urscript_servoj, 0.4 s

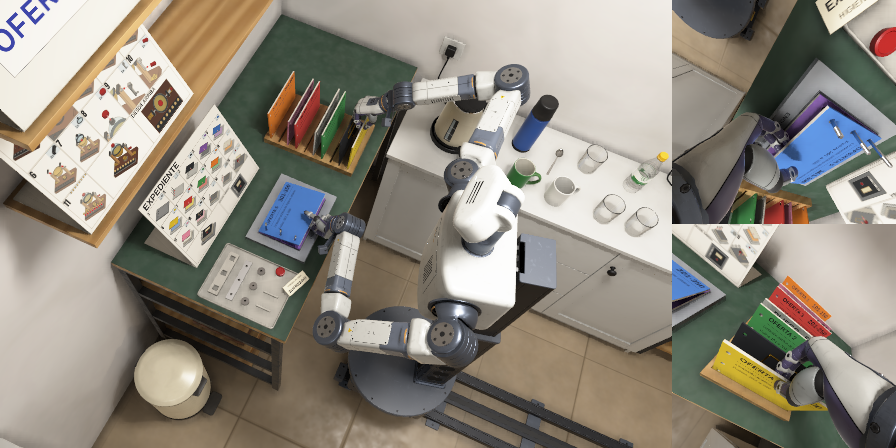R joints 64 113 -89 116 70 -31 29, 361 -555 149, -1 0 -100, 98 -21 -1, 0, tips 15 39 124, 24 53 125, 8 53 125, -10 40 64, -21 39 57. L joints 50 -2 -88 90 22 -70 -113, 473 -213 59, 80 -52 -30, 33 -4 94, 25, tips 15 -22 124, 24 -64 125, 6 -61 123, -10 -43 59, -21 -39 53. Torso joints 779. Camera 398 645 1703, -1 -46 -89, -98 -17 10
servoj([1.1228, 1.9726, -1.5555, 2.0283, 1.2279, -0.5403, 0.5031]) # right
rq_move(255) # right
set_thumb([0.015, 0.039, 0.124]) # right
set_index([0.024, 0.053, 0.125]) # right
set_middle([0.008, 0.053, 0.125]) # right
set_ring([-0.010, 0.040, 0.064]) # right
set_little([-0.021, 0.039, 0.057]) # right
servoj([0.8799, -0.0393, -1.5341, 1.5697, 0.3886, -1.2143, -1.9735]) # left
rq_move(188) # left
set_thumb([0.015, -0.022, 0.124]) # left
set_index([0.024, -0.064, 0.125]) # left
set_middle([0.006, -0.061, 0.123]) # left
set_ring([-0.010, -0.043, 0.059]) # left
set_little([-0.021, -0.039, 0.053]) # left
set_torso([0.779])

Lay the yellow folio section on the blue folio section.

servoj([1.1223, 1.9676, -1.5517, 2.0227, 1.2342, -0.5440, 0.4983]) # right
set_thumb([0.021, 0.080, 0.099]) # right
set_index([0.018, 0.032, 0.114]) # right
set_middle([0.004, 0.033, 0.112]) # right
set_ring([-0.010, 0.040, 0.060]) # right
set_little([-0.020, 0.040, 0.054]) # right
servoj([0.8748, -0.0406, -1.5401, 1.5600, 0.3897, -1.2096, -1.9732]) # left
rq_move(130) # left
set_thumb([0.015, -0.020, 0.124]) # left
set_index([0.024, -0.077, 0.125]) # left
set_middle([0.007, -0.088, 0.123]) # left
set_ring([-0.010, -0.040, 0.065]) # left
set_little([-0.021, -0.039, 0.057]) # left
set_torso([0.778])
